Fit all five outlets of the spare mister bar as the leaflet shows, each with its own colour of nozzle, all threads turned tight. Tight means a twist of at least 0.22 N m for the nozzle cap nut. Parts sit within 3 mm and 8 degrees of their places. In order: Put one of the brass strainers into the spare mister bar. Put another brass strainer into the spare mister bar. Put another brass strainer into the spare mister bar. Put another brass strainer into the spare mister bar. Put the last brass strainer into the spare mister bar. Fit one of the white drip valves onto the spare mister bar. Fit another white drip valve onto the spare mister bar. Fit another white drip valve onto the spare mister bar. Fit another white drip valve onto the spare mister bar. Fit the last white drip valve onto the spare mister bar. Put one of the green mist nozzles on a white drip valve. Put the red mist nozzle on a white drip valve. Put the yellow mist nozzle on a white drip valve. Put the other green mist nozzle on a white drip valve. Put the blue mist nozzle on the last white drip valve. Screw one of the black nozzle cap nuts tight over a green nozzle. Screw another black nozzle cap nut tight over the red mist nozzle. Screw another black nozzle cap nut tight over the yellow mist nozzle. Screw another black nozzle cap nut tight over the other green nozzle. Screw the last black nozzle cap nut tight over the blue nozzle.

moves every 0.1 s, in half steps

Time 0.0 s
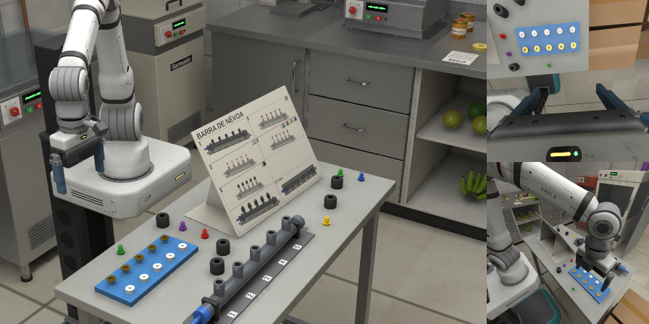C527 R408680588500600500447500415110e412591676

hold
R507498504500498500500
R521498509500492500500
R545496521502484501500
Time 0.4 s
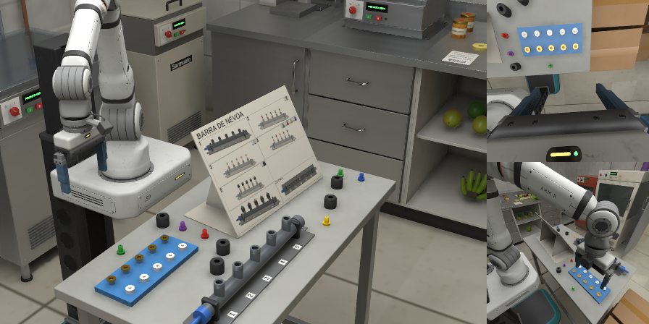C527 R411680589500600500450500413110e412591677

R570492534502474501500
R590490545503462503500
R599490550503452503500
R602490550504444501500
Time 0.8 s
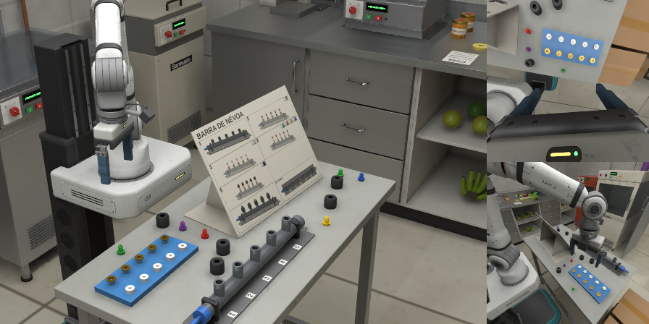C527 R430678598497600501477500403110e415590684

R603490548504440501500
R602490550506438502500
R603490551507438501500
R603488551508438499500
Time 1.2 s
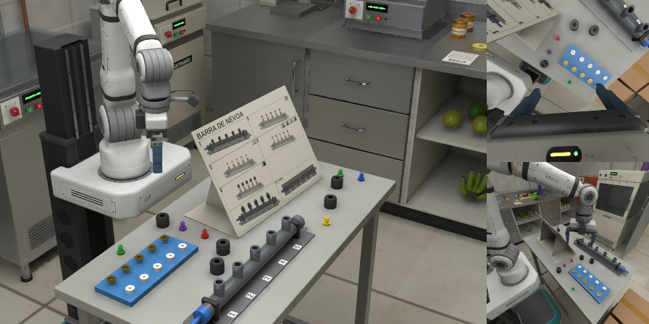C527 R451676608495600503521504402110e417590688

R603488551508436499500
R604490549508436499500
R604490549508438499500
R603490548508438499500
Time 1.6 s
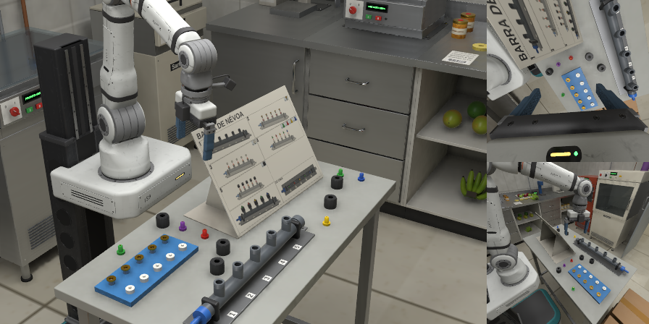C527 R473674619492600506562510422110e421590687

R603490548510436498500
R604488549510436498500
R604490549510438498500
R604490549511438496500
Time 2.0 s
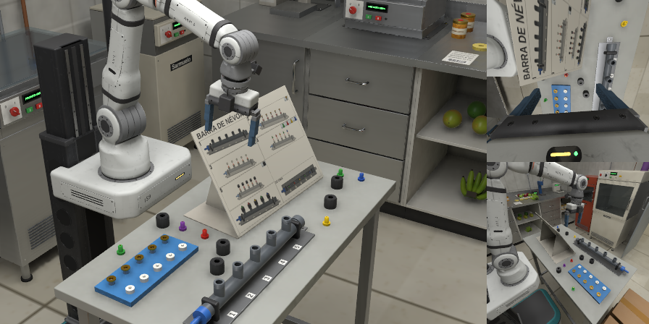C527 R495671629489599508590513458110e429592683

R604490549513438497500
R604488549513438497500
R604488549511438496500
R602490550512440495500
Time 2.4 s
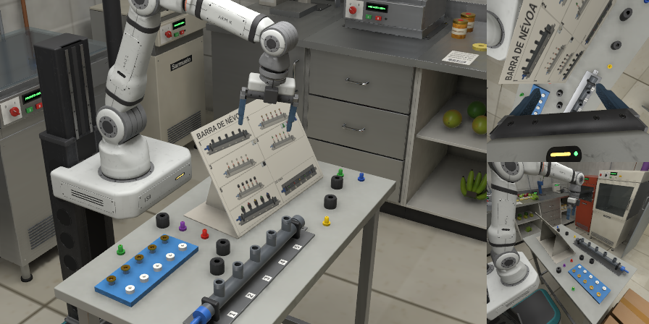C527 R516669639487599510599513502110e442595680

R602490550512444495500
R604490549511450496500
R604490549508460496500
R597490546507472498500
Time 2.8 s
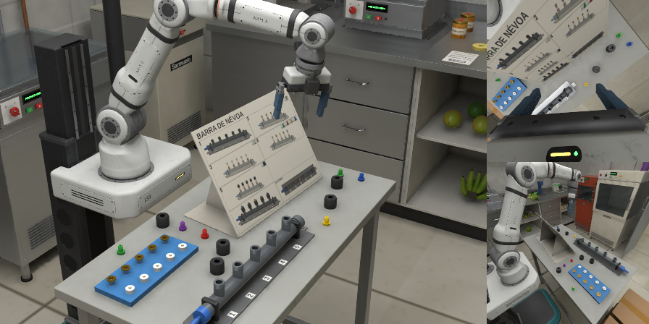C527 R538667650485598512593510536110e458602678

R585490541504482498500
R566494531501490498500
R543496520501496498500
R521498509
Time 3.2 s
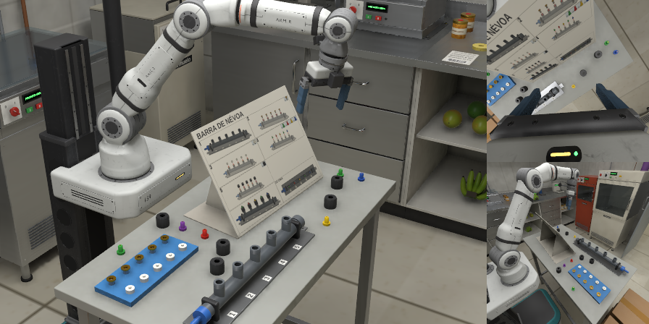C527 R550666656484598513590509542110e470610678

R507500504
R500502500
hold
R498500499
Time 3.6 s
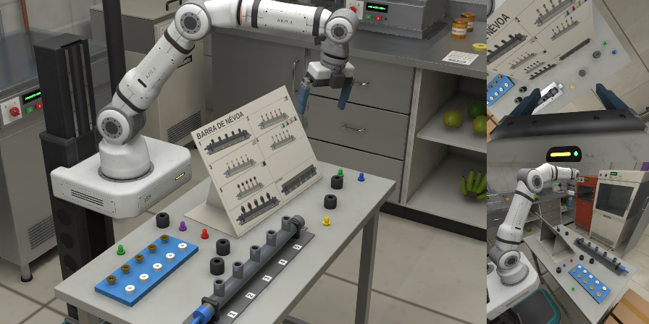C527 R551666656485598513590509542110e471610678

hold
hold
R491492498500500500460
R481488492500500500460
R456496482500500500460
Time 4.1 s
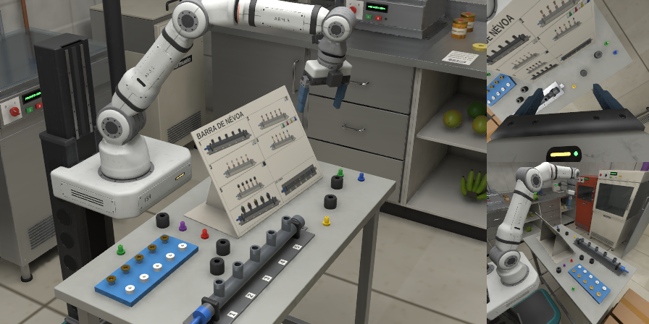C527 R548665655485598513590508542094e469609678

R433514471500500500460
R417530466500500500460
R410538462500500500460
R408540461500500500463
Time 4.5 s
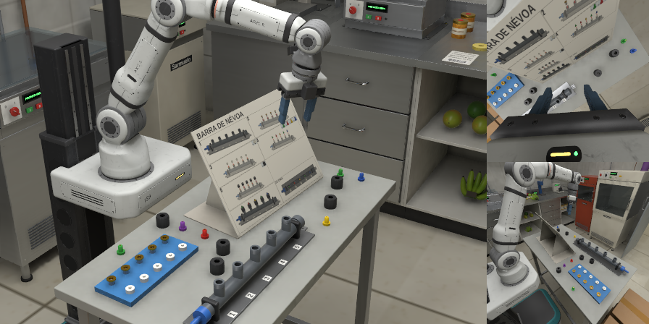C527 R533670648485598513590508542063e457602678

R408540461
R408540461
R408542461499502502500
R408542461497508500500
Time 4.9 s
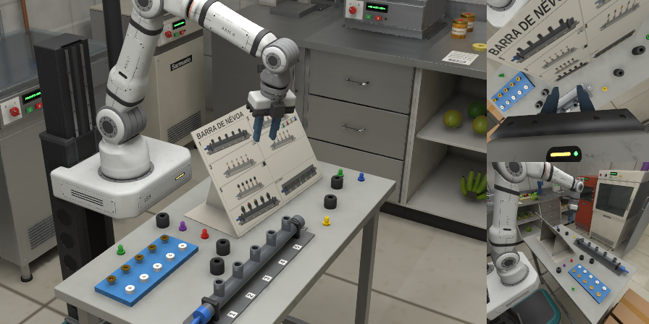C527 R511680639485598513591509541035e445596679

R408542461494518501500
R408540461492534501500
R408540461489548501500
R409542459487558503500
